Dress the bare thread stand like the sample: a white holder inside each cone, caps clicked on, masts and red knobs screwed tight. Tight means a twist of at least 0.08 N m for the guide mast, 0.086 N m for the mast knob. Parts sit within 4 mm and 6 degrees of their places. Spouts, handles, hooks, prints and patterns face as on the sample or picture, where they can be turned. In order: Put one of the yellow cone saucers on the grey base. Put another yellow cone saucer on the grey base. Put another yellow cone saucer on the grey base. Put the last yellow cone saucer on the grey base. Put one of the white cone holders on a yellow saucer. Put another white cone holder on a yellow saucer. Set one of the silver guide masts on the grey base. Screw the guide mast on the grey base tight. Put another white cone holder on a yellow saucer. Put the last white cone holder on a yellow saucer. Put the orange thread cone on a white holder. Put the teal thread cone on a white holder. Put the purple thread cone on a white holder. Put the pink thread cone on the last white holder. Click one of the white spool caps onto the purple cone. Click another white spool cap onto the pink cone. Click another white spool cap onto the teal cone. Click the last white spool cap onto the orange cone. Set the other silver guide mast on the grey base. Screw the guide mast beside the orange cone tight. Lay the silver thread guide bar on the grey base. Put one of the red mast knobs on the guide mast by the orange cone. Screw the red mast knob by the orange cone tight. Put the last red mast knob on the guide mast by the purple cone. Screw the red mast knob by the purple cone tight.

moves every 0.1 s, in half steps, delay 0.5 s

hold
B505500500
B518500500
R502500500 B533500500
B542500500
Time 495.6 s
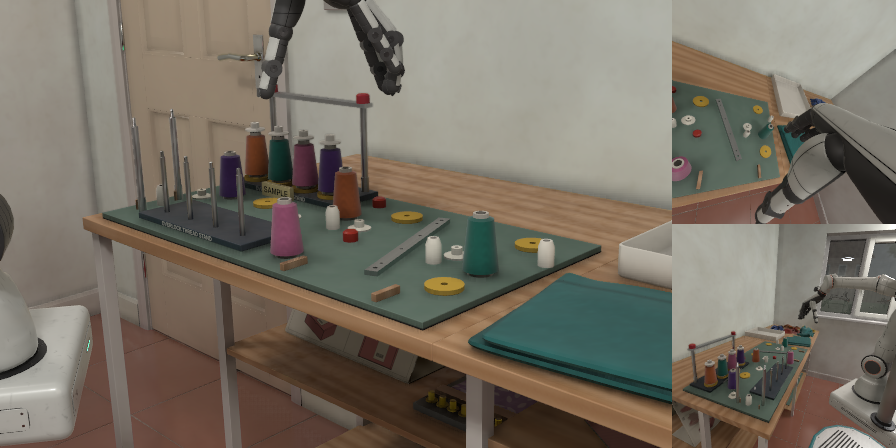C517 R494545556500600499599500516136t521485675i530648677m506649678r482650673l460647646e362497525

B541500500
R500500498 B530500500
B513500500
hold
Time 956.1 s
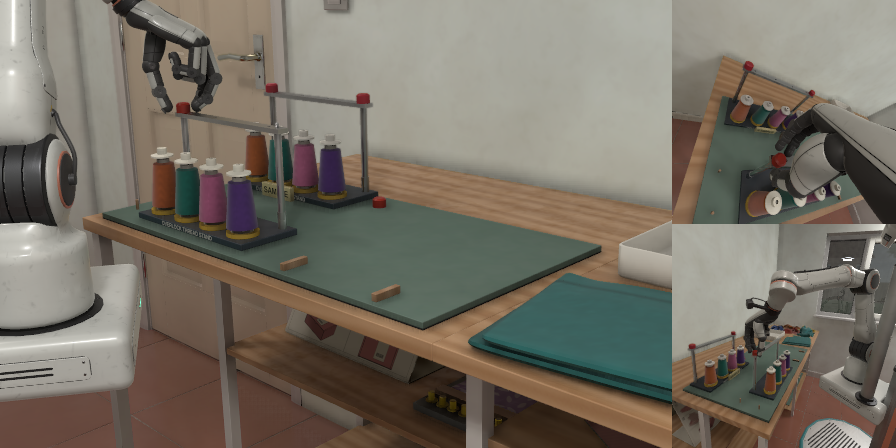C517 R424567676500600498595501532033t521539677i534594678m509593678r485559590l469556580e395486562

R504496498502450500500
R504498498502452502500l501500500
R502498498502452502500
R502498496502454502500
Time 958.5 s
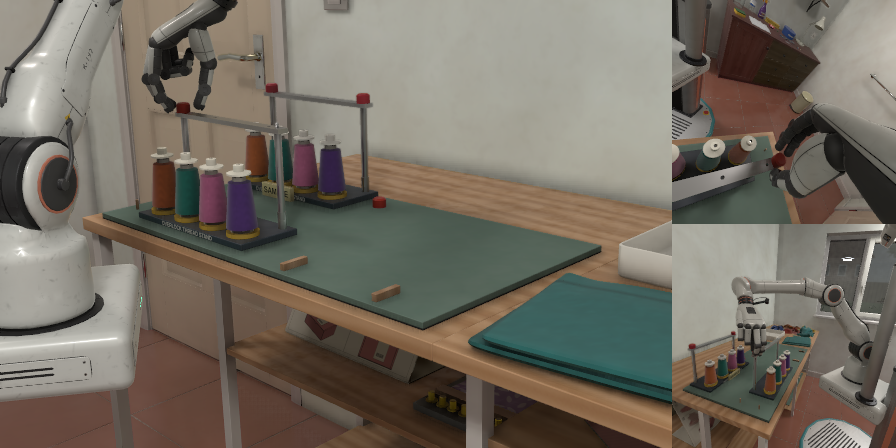C517 R425567676500600501400500494034t521539677i534594678m509594678r486557594l470556585e418503586

Rt500504500i500495500m500496500
Rt500510500i500490500m500490500
Rt500512500i500488500m500488500
Rt500503499i499497499m500498499
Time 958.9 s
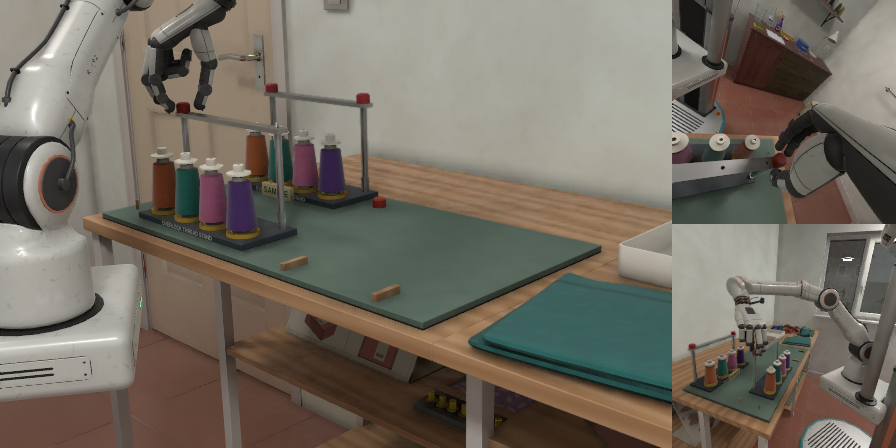C517 R425567676500600500401500485034t521539677i534594678m509594678r486557594l470556585e419508591

Rt501509497i499496498m499497497r500500497l500500498
Rt502518493i498492496m499493495r500500496l501500496
Rt502521493i498489496m499491496r500500496
Rr500500496l501501496
R498496498500502500500i498488496m500490496r500500496l501501496
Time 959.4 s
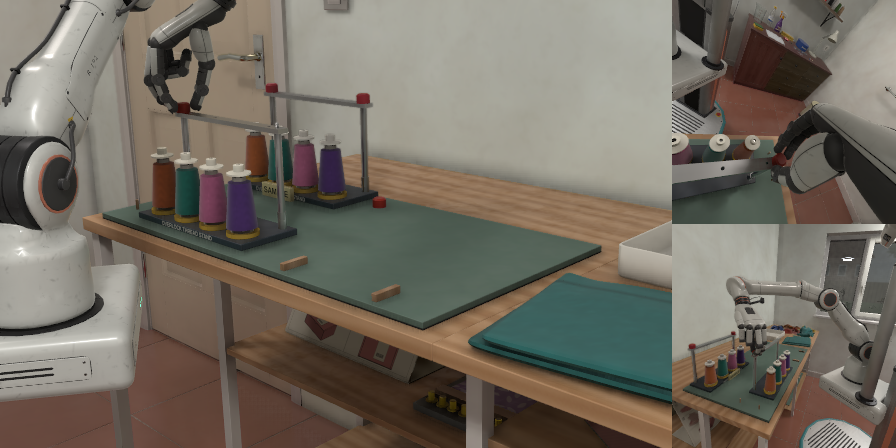C517 R425567676500600499401500485019t521546677i534586679m509586679r486557594l470556584e419508591

R498496498500506500500t502520493r500501496
R498496498500514500500r500501496l500501497
R498496496500534500500
R499498494500554500500r500501496l500501497
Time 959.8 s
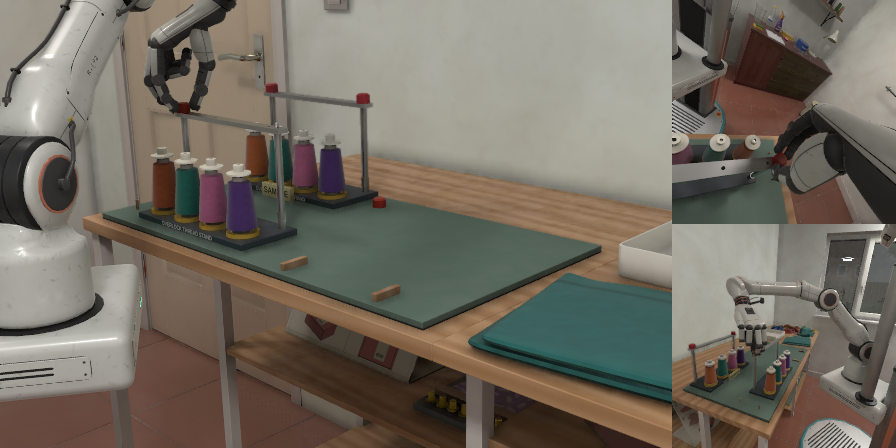C517 R426567676500600499401500485017t522548676i534586678m509586677r486557590l470556581e419508591

R501496494502568498500
R500496496502574498500i498489497r499501497l500501497
R498496496504576498500
R500496496504566498500r499502498l500501499
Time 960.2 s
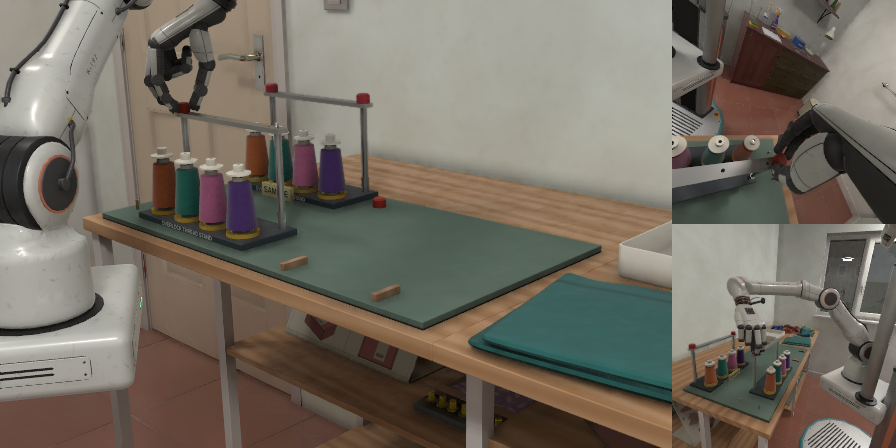C517 R425567676500600499400500490017t521548676i534586678m509586677r486558585l470557577e419507590

R500496496504538500500
R500496496504512500500
hold
hold
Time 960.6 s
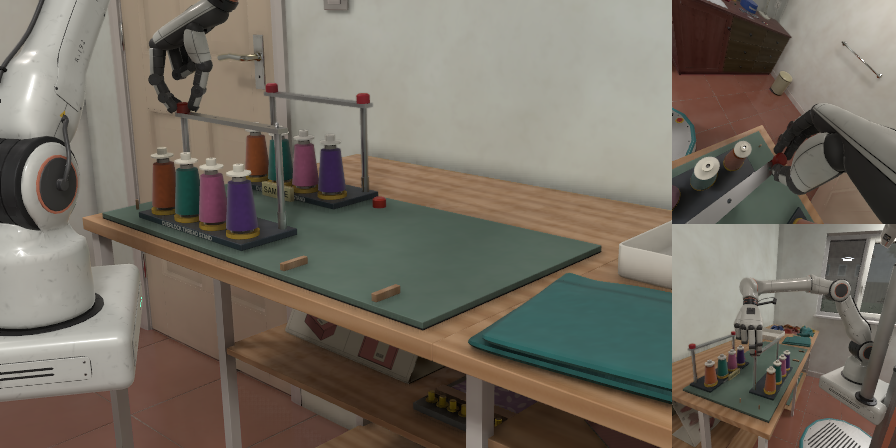C517 R425567676501600497407502536017t521548676i534585678m509586677r486558581l469558573e415496576

hold
hold
hold
hold
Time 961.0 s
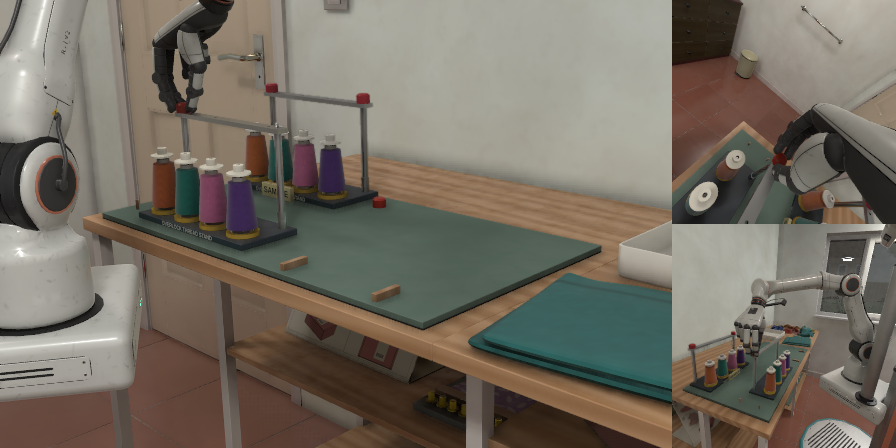C517 R425567676500600498423501563017t521548676i534585678m509586677r486560580l469559572e411490567

R500496498500532498500t503518495i498490497m499492497r500502499
R500496496500564498500t502514496i498492497m500493498
R500496496502574498500t501511497i498493497m500495498
R500496498502568498500t501509498i498494498m500495499
R498496496502560498500t501508498
R500496496502556498500t501507498i499494498m500496498
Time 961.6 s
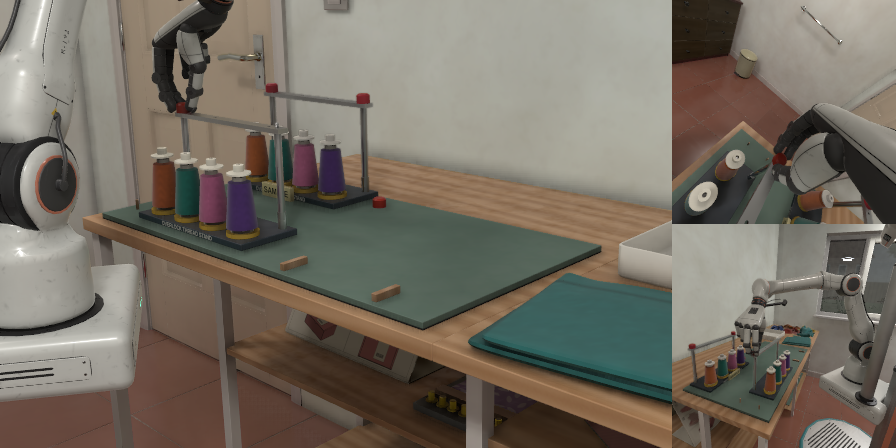C517 R425567676500600499424501565017t521548676i534585678m509586677r486560580l469559572e411489566

R500496496502554498500t501506498m500497498
R500498498502552498500i499495498
R500496498500548496500i499495499m500497499
R500496496500546496500t500506499
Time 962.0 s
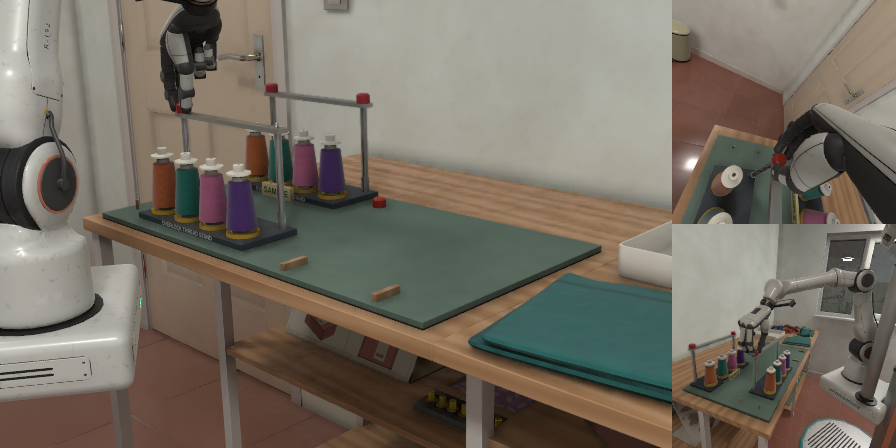C517 R425567675500600498466502594018t521547676i534586678m509586678r486561579l469559572e404484554

R500496498500546498500t500505499
R500496498500548498500
R500498498500552498500
R500498498500552498500
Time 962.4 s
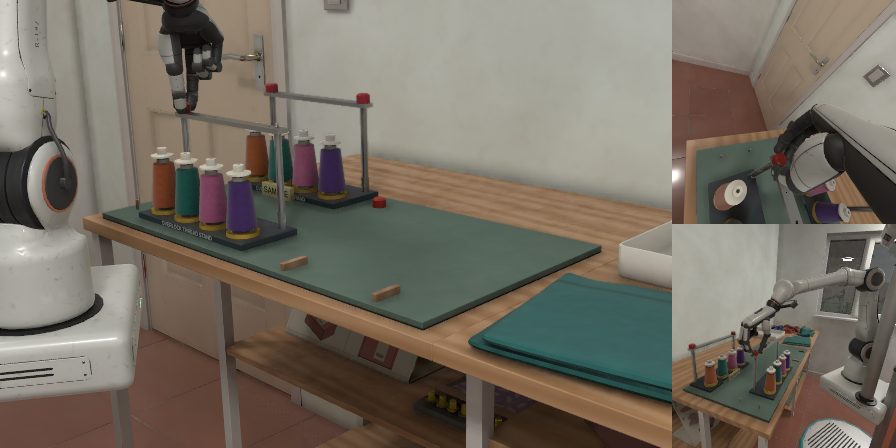C517 R425567675499600499506501600018t522547676i534586678m509587677r486561579l469559572e400482546

R500498498500552498500
R500498498498556498500
R500498498498572498500
R500498498498586498500
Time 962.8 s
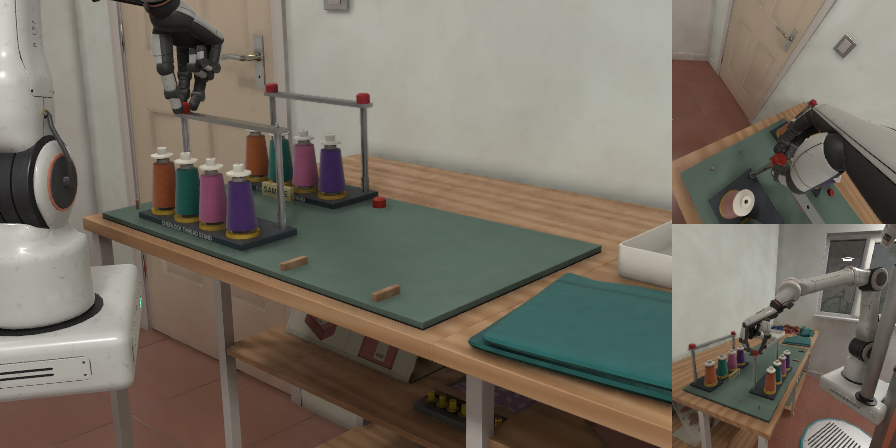C517 R425567675500600499540501592019t521547676i534586678m509587678r486561579l469559572e398482543

R500498498498592498500t504506498
R500500500498592500500
R500502500498592500500t505506499m500499500
R500502500496586500500
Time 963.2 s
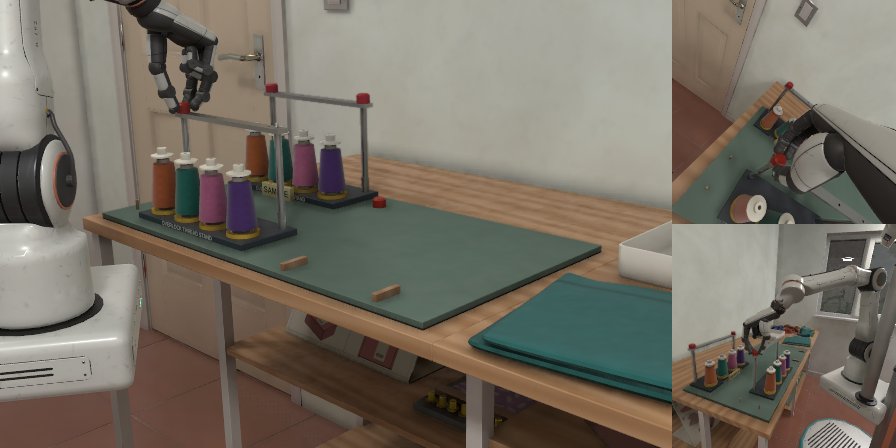C517 R425567675500600500574500567018t520547676i534586678m509587678r486561579l469559572e396482547

R500502502496582502500
R500504500496574502500
R502504498496564502500
R502506498498556502500
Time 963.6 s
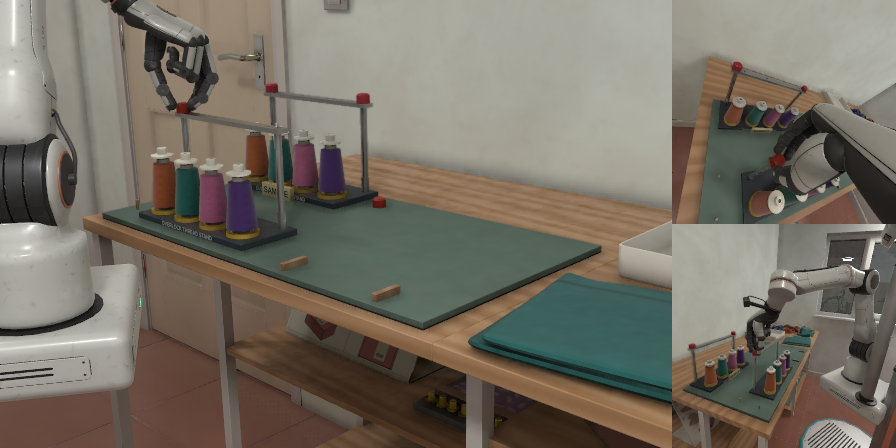C517 R425566676500600501600500504018t519546676i534586678m509585677r486561579l469559572e394487563

R502506498498552502500
R500506498498542502500
R500506498498522504500
hold
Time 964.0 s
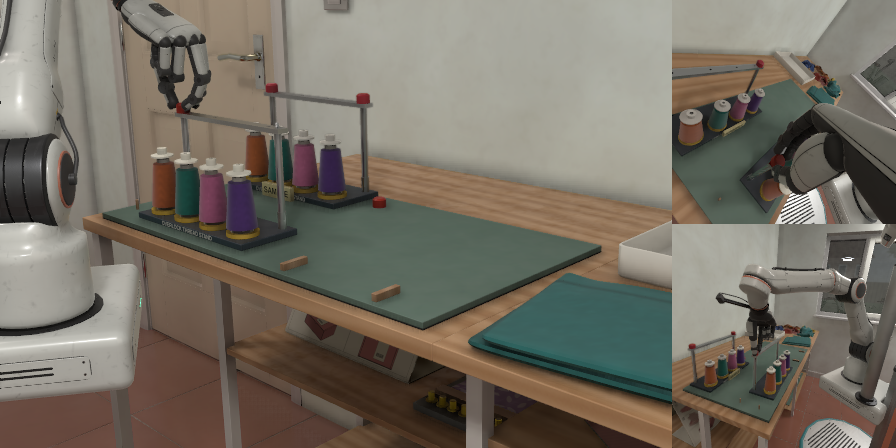C517 R425566676501600501586499448018t520546676i534585678m509586678r486561579l469559572e394497583

R500506496
hold
Rt502504499i499499499m500499499
Rt500501500i500499500m500499500
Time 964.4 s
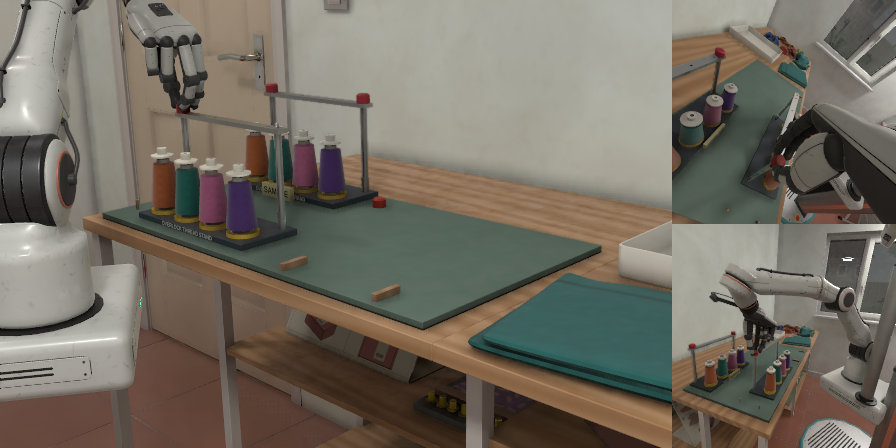C517 R425566676502600500563499422018t521546676i534585678m509586678r486561579l469559572e396507594

R500504496500498502500t500499500i500501500m500501500
R500504496500494502500t500498500i500502500m500502500
R500504496498482502500t501498500i500502500m500503500
R500502496498462500500t501498500i500503500m500503500
R500498496500448500500t501495500i500506500m500505500r500499502l500499502
R498496496502436500500t500495500i500506500r500497509l501497508
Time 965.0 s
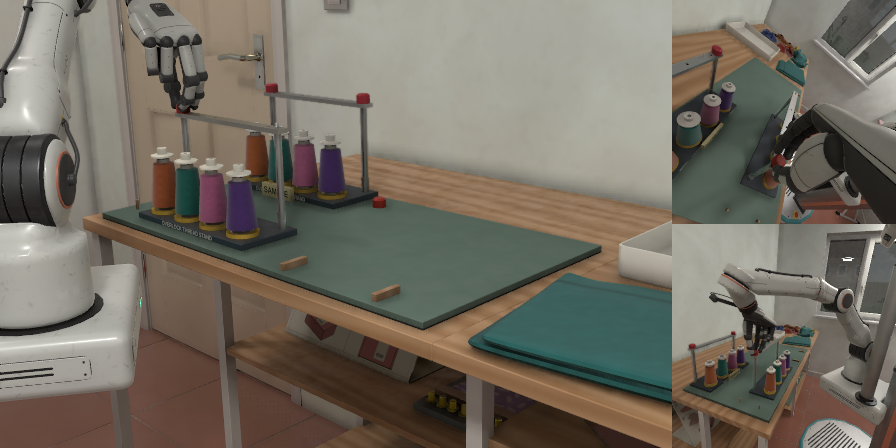C517 R425566676501600500562499422019t520546676i534585678m509587678r486561579l469559572e396508596

R498496498502426500500t500497500r500498506l501498505
R498496496502420500500r500496506l502497505
R500496496502414500500r500497505l501498504
R500496496502420500500
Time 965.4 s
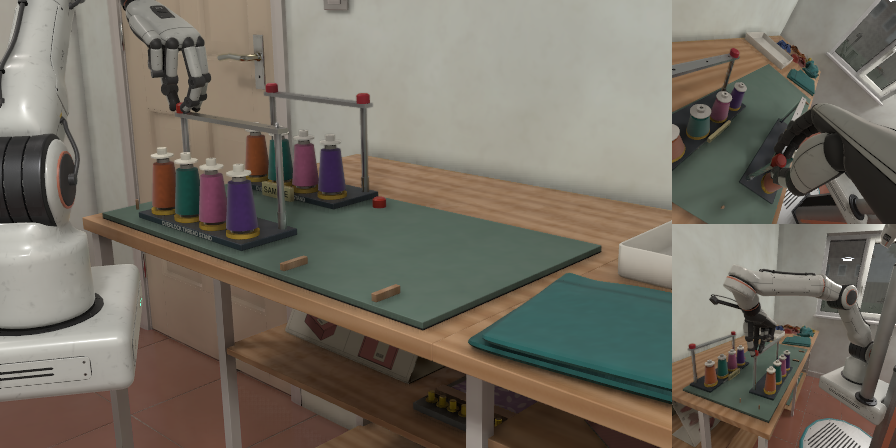C517 R425567676501600499576499436025t521543677i534588678m509590678r486561579l469559572e395505592

R500496496502434500500r500500503l500500503
R500498498502450500500r500501502
R500498498502460500500r500501502l500501502
R500498496502472500500r500501502
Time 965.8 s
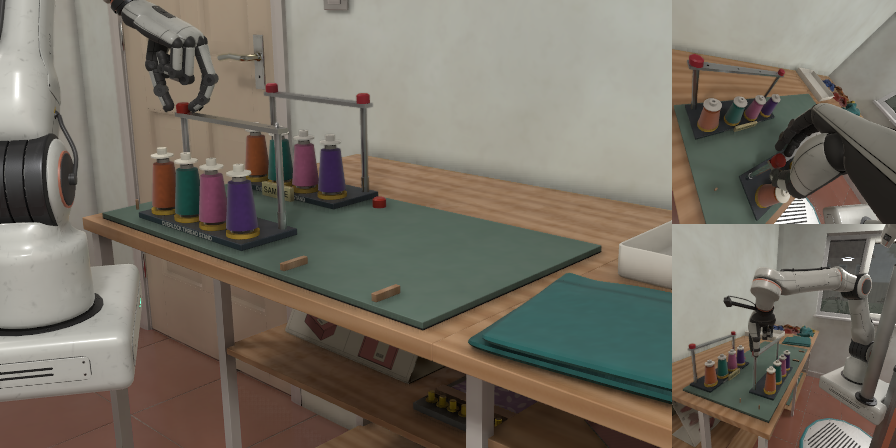C517 R425567676501600499599499485033t521539677i534593678m509593678r486557588l470555580e394493576

R500496496502486500500
R502496498502494500500
hold
hold
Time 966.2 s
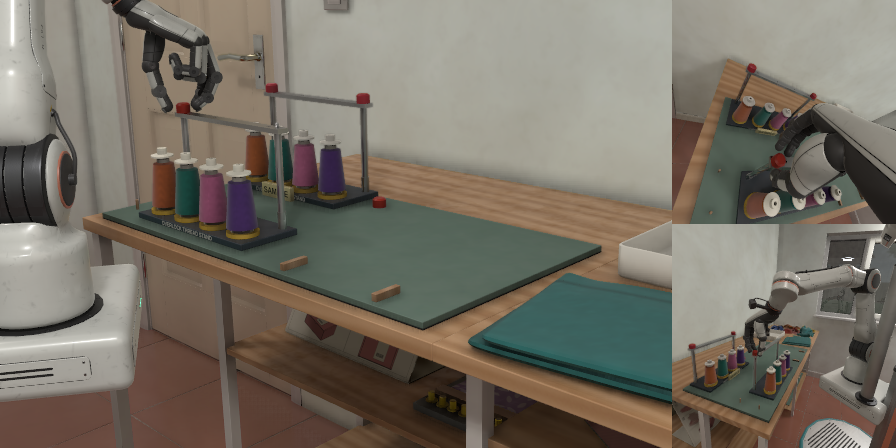C517 R425567676501600498595500531034t521539677i534594678m509593678r486557592l470555583e395486560

hold
hold
R500500498
hold
